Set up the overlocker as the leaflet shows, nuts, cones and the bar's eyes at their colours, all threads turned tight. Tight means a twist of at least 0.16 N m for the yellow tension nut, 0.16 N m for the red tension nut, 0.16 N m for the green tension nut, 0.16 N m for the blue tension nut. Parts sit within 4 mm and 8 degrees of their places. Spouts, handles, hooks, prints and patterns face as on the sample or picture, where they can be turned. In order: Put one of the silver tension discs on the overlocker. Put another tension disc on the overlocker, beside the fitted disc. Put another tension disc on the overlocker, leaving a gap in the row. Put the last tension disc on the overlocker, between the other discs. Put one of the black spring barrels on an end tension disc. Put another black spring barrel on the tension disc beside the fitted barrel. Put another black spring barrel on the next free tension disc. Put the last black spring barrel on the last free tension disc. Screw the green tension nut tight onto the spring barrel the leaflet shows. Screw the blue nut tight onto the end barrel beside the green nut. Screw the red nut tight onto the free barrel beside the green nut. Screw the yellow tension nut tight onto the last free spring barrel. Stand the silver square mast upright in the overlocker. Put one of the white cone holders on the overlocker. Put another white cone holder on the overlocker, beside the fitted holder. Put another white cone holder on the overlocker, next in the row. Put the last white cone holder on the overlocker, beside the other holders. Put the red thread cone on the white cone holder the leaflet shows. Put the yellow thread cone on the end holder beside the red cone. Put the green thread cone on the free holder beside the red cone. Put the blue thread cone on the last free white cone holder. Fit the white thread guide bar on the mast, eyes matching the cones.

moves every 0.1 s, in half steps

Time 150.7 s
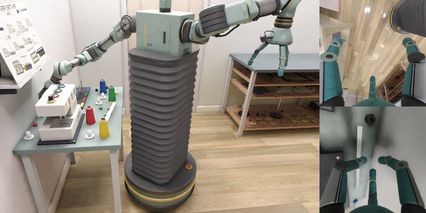C528 R329661565449586495416451523031t500476647i520512647m480512647e392603630 L615567470500600500415500552142t500582647i571459647m429459647e549524456

hold
hold
hold
R502502486501502496500
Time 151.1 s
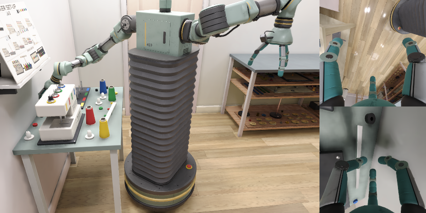C528 R329661565449586495416451523031t500476647i520512647m480512647e393605630 L615567470500600500415500552142t500582647i571459647m429459647e549524456

R504508472499504494500
R506512456499506492500
R507512451497504492500
R508510447495498491500
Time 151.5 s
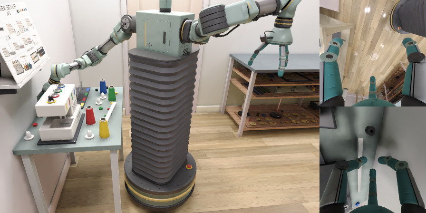C528 R330663558453588496414455526031t500476647i520512647m480512647e393608623 L615567470500600500415500552142t500582647i571459647m429459647e549524456

R506510446494492489500
R505508450492488489500
R505508454493484491500
R504506460495484491500
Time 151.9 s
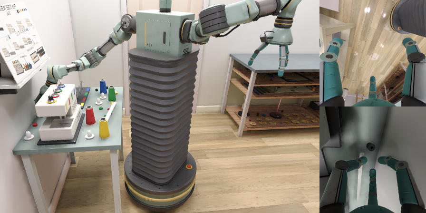C528 R331665550458590490410461521031t500476647i520512647m480512647e393609617 L615567470500600500415500552142t500582647i571459647m429459647e549524456

R505506466497484492500
R504506472501486492500
R503506480503488494500
R502502488503492496500
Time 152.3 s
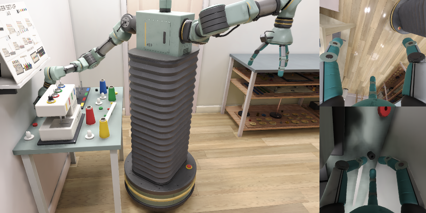C528 R331667545463592487407465514031t500476647i520512647m480512647e392609613 L615567470500600500415500552142t500582647i571459647m429459647e549524456

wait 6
R502498502
hold
hold
R498508498507498491500
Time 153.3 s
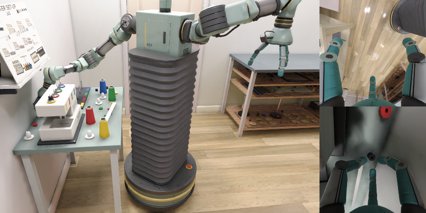C528 R331667545464592487407465513031t500476647i520512647m480512647e391609612 L615567470500600500415500552142t500582647i571459647m429459647e549524456

R497518492513498482500
R494526485518496474500
R494526483520496475500
R496516487515498482500
